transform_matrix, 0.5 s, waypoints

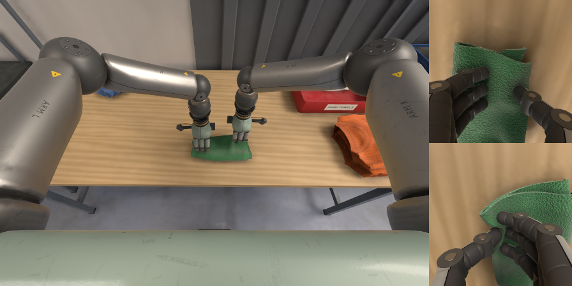R 575 -108 848, 1 0 -100, -100 1 -1, 2, tips 0 -7 143, 23 5 144, 0 13 147, -23 5 145. L 546 51 840, 0 0 -100, 100 -1 0, 30, tips 0 25 145, 23 -23 147, 0 -23 147, -23 -23 147. Base. Head 0 57. Camera 126 0 1496, 54 0 -84, 0 -100 0
right matrix: -0.007 -1.000 0.007 0.575 -1.000 0.007 0.000 -0.108 0.000 -0.007 -1.000 0.848; gripper: 0.002; thumb: 0.000 -0.007 0.143; index: 0.023 0.005 0.144; middle: 0.000 0.013 0.147; ring: -0.023 0.005 0.145
left matrix: 0.014 1.000 -0.004 0.546 1.000 -0.014 0.000 0.051 0.000 -0.004 -1.000 0.840; gripper: 0.030; thumb: 0.000 0.025 0.145; index: 0.023 -0.023 0.147; middle: 0.000 -0.023 0.147; ring: -0.023 -0.023 0.147
base: 0.000 0.000 0.000
head: 0.000 1.000

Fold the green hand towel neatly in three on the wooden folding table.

right gripper: 0.000; thumb: 0.000 0.001 0.139; index: 0.023 0.004 0.144; middle: 0.000 0.003 0.144; ring: -0.023 0.003 0.144
left matrix: 0.014 1.000 -0.004 0.546 1.000 -0.014 0.000 0.051 0.000 -0.004 -1.000 0.838; gripper: 0.012; thumb: 0.000 0.016 0.145; index: 0.023 -0.013 0.147; middle: 0.000 -0.013 0.147; ring: -0.023 -0.011 0.147
